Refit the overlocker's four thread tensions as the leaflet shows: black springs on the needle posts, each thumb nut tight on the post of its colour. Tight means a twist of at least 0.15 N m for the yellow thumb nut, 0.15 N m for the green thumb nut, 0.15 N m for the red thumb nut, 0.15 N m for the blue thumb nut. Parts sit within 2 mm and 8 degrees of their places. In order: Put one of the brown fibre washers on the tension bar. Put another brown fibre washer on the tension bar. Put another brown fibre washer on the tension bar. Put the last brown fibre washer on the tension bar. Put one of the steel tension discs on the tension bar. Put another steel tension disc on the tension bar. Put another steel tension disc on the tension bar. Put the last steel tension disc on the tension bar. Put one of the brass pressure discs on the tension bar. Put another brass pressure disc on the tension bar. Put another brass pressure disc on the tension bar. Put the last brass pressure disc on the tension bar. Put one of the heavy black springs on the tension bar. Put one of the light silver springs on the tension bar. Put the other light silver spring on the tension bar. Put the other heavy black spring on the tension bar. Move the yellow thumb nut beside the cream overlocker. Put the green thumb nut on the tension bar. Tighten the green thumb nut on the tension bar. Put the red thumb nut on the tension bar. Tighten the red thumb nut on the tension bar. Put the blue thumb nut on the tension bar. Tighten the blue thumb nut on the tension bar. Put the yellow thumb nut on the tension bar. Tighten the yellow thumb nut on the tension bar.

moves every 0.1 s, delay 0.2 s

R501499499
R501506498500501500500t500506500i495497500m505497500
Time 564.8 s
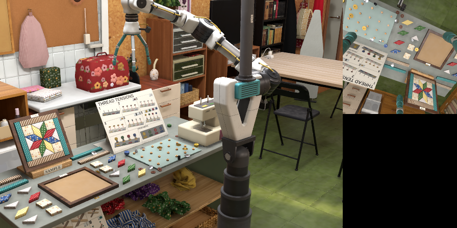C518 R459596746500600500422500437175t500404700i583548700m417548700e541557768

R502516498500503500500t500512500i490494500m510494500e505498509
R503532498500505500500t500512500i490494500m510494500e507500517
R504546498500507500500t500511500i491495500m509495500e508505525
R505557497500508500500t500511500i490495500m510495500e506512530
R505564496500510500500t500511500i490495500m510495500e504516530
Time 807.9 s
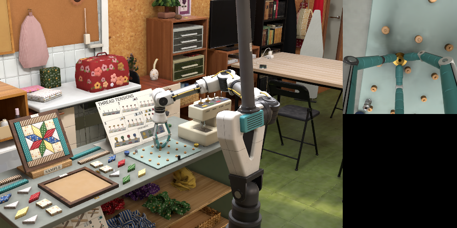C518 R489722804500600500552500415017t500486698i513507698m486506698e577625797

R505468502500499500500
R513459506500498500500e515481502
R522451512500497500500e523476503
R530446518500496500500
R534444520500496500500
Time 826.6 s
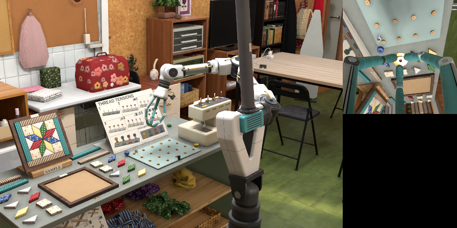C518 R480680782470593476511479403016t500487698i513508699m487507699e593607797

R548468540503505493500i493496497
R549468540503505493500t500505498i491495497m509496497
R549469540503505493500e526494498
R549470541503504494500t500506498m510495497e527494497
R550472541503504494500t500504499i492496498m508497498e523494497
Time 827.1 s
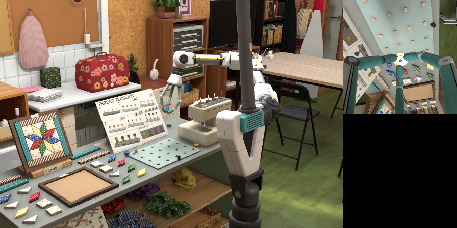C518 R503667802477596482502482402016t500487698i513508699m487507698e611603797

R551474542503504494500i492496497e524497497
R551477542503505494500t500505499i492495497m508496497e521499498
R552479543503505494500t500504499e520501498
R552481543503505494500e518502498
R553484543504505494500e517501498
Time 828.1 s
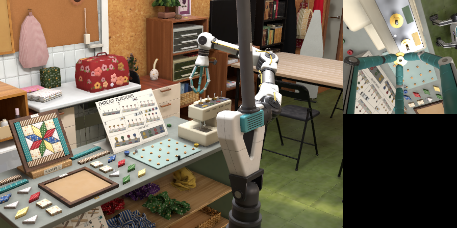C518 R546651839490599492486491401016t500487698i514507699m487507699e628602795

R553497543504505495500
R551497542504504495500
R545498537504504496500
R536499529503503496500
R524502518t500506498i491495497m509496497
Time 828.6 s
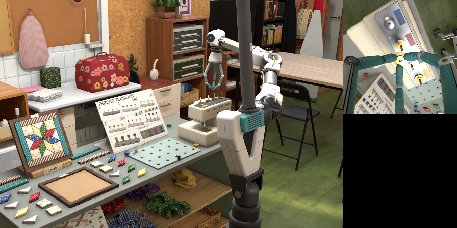C518 R566650856496600497480496402016t500487698i514507699m487507699e631603795

R515505510502501498500t500505498i492496497m507497497
R507505504
R503503501
Rt500504499
hold
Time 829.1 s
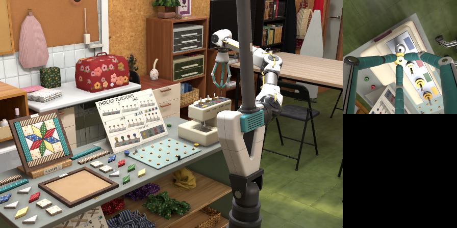C518 R577652866500600499477499403016t500487698i513508699m486507698e632605795

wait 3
R500498497
hold
R500497497
hold
R499498498
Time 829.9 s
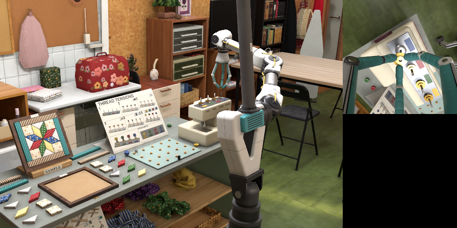C518 R577652866500600500477500403016t500487698i513508699m486507698e632605795

hold
hold
R501501498
R502503498e500500500
R502505498
R502505498
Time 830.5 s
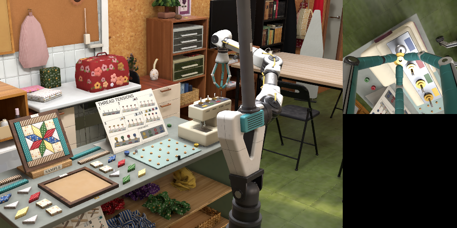C518 R577652866500600500477500403016t500487698i513508699m486507698e632605795

R501505497
R501505498
R501505498
R500505498
R500505498
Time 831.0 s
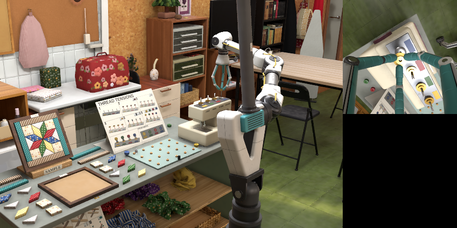C518 R578655866500600500477500403016t500487698i513508699m486507698e634606795

R500505498
R500505498
R500504498
R500503498
R499501498
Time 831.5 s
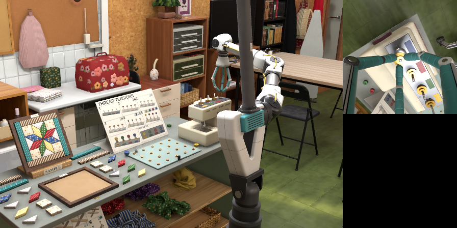C518 R578658866500600500477500403016t500487698i513508699m486507698e635607795

hold
R500499497
R501499497
R502499498
R501500499
hold
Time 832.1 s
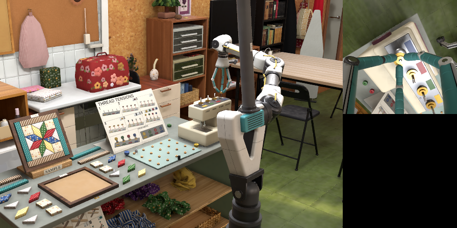C518 R578659865500600500477500403016t500487698i513508699m486507698e635608795

R500500498
hold
hold
R500499498
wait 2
R500504498
R500509498
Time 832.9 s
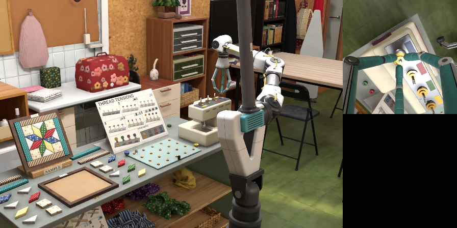C518 R578659866500600500477500403016t500487698i513508699m486507698e635608796

R500512498
R500510498
R500507498
R500505498
hold
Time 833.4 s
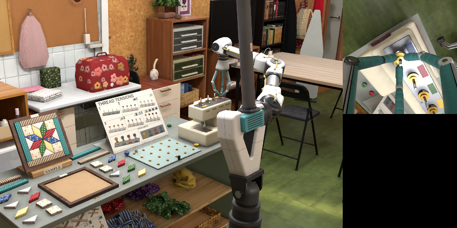C518 R578663866500600500477500403016t500487698i513508699m486507698e636610796

hold
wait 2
Rt500503499i494496498m507497498
Rt500499500i498498499m503500500
Rt500495501i502501500m498502501
Rt500493501i504502501m496503501
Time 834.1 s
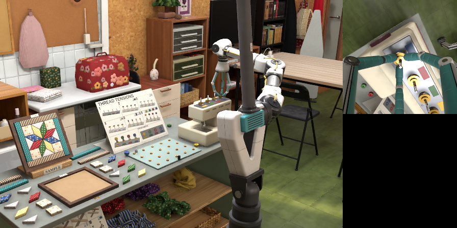C518 R578665866500600500477500403016t500487698i513508699m486507698e637610796

R500498498i504503501m496503501
hold
R500496498
R500493498
R500488498
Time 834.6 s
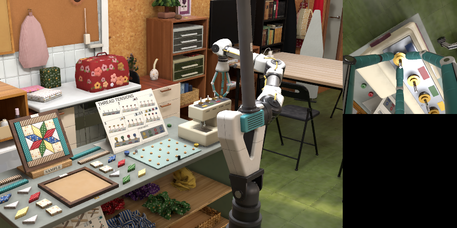C518 R578665866500600500477500403027t500480699i517510700m483510700e637610796

R500482498
R493476494e488488500
R481471489e482485500
R465473481e476482500
R450479473e471485502
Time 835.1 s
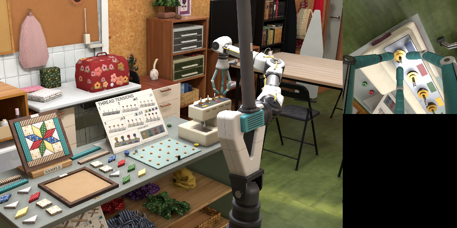C518 R577659865500600500477500403027t500480699i517510700m483510700e634607795

R440487468e469486501
R436491465e466488502
R436495463e465488501
R437497460
R440502457
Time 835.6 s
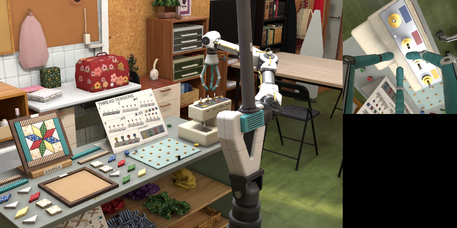C518 R558652856500600500477500403027t500480699i517510700m483510700e625601795

R444507453e473494500
R449513450
R455518446
R462524443
R469530441e493504502
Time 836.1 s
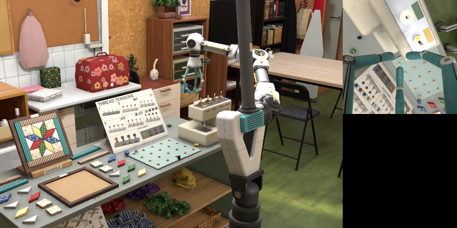C518 R534654839501600500477501403027t500480699i517510700m483510700e613598795

R476535440e496504502
R483538439e498504502
R489540439
R493542440
R494544441
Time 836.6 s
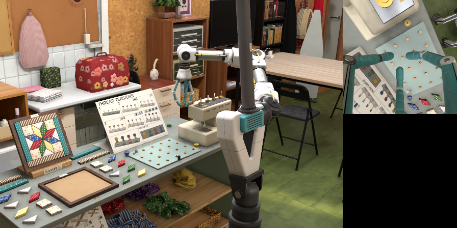C518 R521667815501600501477501403027t500480699i517510700m483510700e610598795

R495544441e493510504
R495544440e489508503
R495543440e485506502
R495543440
R495544441
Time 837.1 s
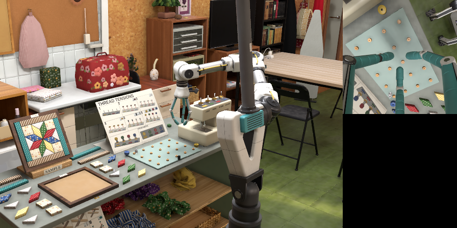C518 R518687789500600501477501403027t500480699i517510700m483510700e607601797

R496544447
R497542459
R498537473e484514503
R499530485
R500521493
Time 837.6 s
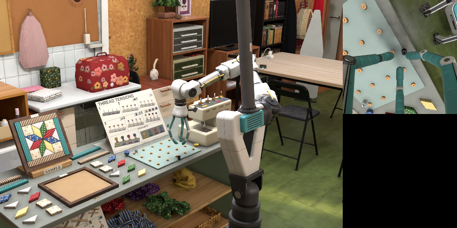C518 R516703769500600501477501403027t500480699i517510700m483510700e599605797

hold
hold
hold
hold
hold
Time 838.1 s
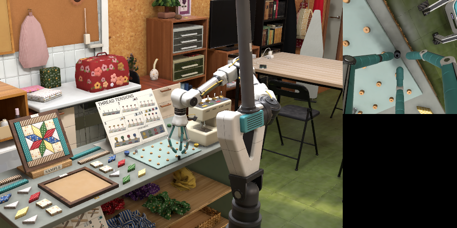C518 R516712766500600500477500403027t500480699i517510700m483510700e595608798

hold
R500499499
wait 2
R499507502
R498515504
R498519504
R499517502500500500500
R500513500
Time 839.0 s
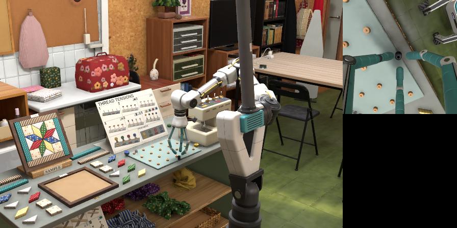C518 R515716767500600500477500403027t500480699i517510700m483510700e595611799

R500510499
R500508499
R500506499
R500503499
hold
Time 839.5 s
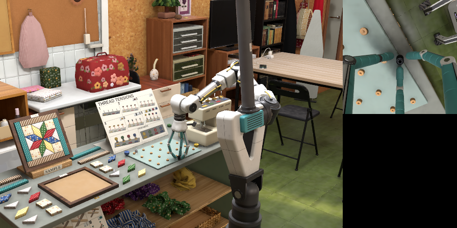C518 R515721767500600500477500403027t500480699i517510700m483510700e594613799

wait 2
Rt500504500i495497500m505497500
hold
Rt500504500i495497500m505497500
Rt500504500i495497500m505497500
Rt500504500i495497500m505497500
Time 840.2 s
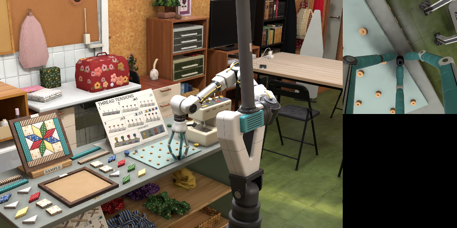C518 R515721767500600500477500403018t500484699i513508700m487507700e594614799

Rt500504501i495497500m505497500
Rt500501500i497498499m504498499
Rt500505498i491495496m509495496
Rt500509496i486493494m514492494
Rt500511495i485492493m515492493
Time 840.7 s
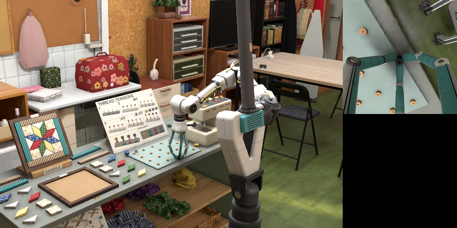C518 R515721767500600500477500403013t500486700i511506701m489506701e594614799

hold
Rt500509497i486493494m515491493
hold
hold
R500495498
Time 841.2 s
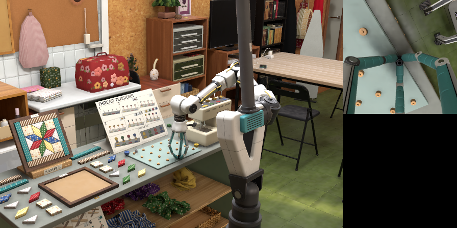C518 R515721767500600500477500403010t500488698i510505699m490505700e594614799

R500490499
R500482499e504491498
R501475502i485495495e509486498
R505465509
R510456519
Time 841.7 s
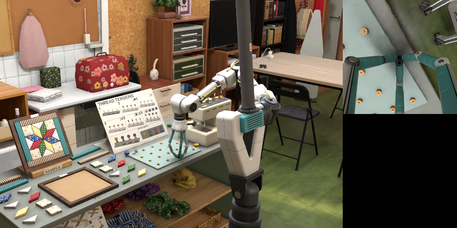C518 R515719767500600500477500403010t500487699i510504699m490505700e594613799

R515451530
R519448538
R521448541e540488497
R522448542e537487495
R521448542
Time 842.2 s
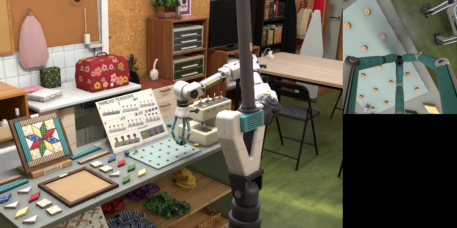C518 R520700778500600500477500403010t500488699i509505700m490505700e609605798

R521447543
R521448543
R521448543
R521449543e519494495
R522449543e515491494
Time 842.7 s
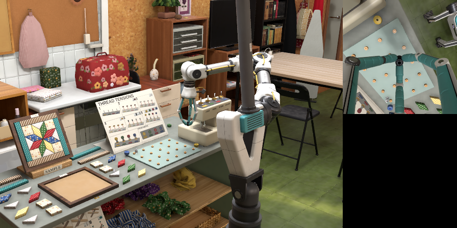C518 R529679796500600499477499403010t500488699i509505700m490505700e622602796

R522450544
R523452545
R523456547i486493494m516493493
R523460547
R521469542e500498499
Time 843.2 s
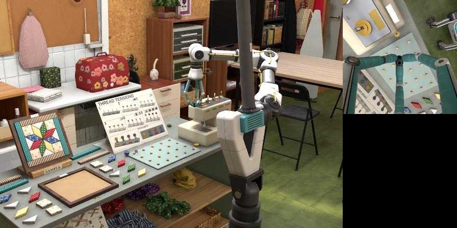C518 R538659815500600499477499403010t500488699i509505700m490505700e627599794

R518479535e499497499
R513492523
R508501514
R504505506
hold
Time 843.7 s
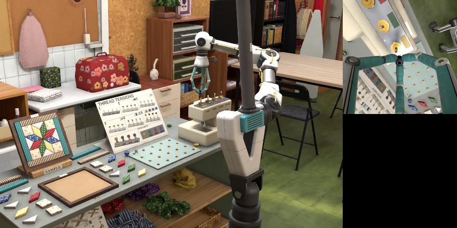C518 R545650830500600499477499403010t500488699i509505699m490506699e627598794

hold
hold
Ri485495494m515491494
hold
R499500497
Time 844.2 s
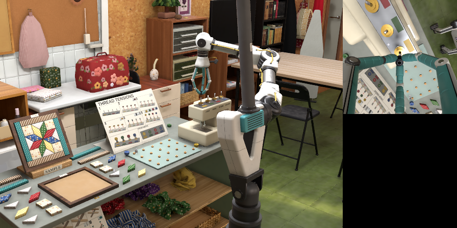C518 R546651832500600500477500403010t500488699i509505699m490506699e628599794

R499503497
R499505496
R499506497
R499505497
R500505497m517493493
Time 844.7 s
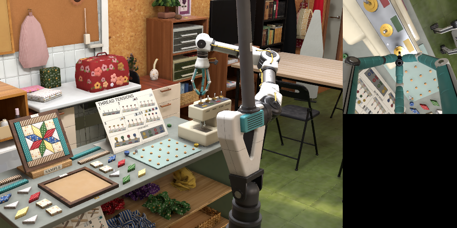C518 R546653832500600500477500403010t500488699i509506699m489505700e628599794

R500505498
R500505498
R500505498
R500505498
R500506498
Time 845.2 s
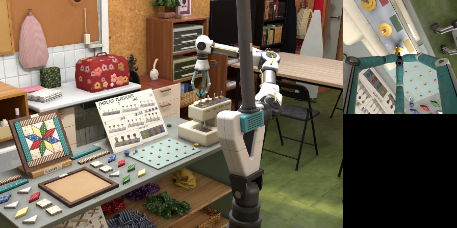C518 R546655831500600500477500403010t500488698i509506699m490506700e628600794

R500506498
R500504498
R499502499
R499500498
hold
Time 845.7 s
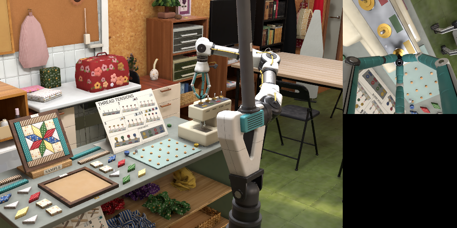C518 R546658831500600500477500403010t500488699i509506699m490506700e629601795

R500499497
R501499498
R501500498
R500501498
hold
hold
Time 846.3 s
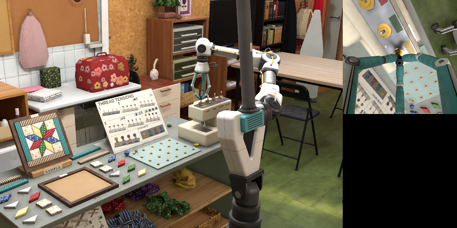C518 R546659831500600500477500403010t500488699i509506699m490506699e629602795

hold
Ri486493494
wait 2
R500503498
R500507498
R500509498
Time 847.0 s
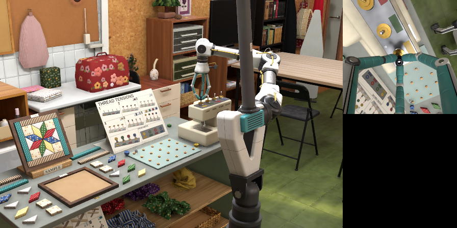C518 R546659831500600500477500403010t500488699i509505699m490506699e629602795

R500507498
R500504498
hold
Ri485495495m515491494
hold
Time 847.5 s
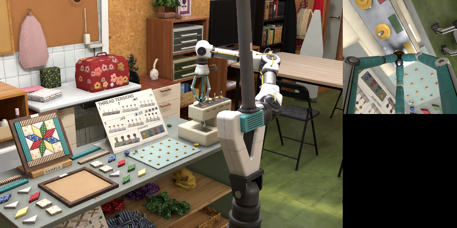C518 R546662831500600500477500403010t500488699i509505699m490506699e629603795

hold
Rt500504499i493497498m508496497
Rt500501500i500499500m500501500
Rt500499500i501500500m499501500
Rt500499500i501501500m499501500
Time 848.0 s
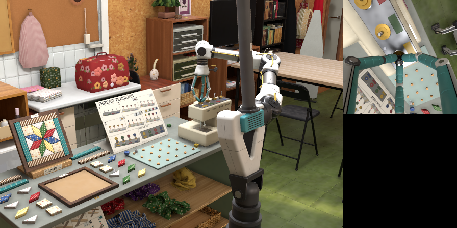C518 R546662831500600500477500403011t500487699i509505699m490505699e630603795

Rt500498500i502501500m499501500
Rt500497500i502501500m498501500
Rt500494500i506504500m495503500
Rt500496500
hold
hold
